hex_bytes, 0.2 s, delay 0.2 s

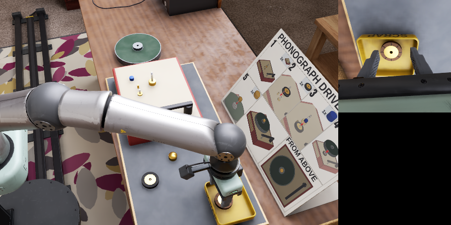R 128 766 362, 6 100 -1, -34 3 94, 56. Base. Camera 1628, 0 78 63, 100 0 0

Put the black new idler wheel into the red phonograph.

94D9CC7E77EF81D4606A3800800800
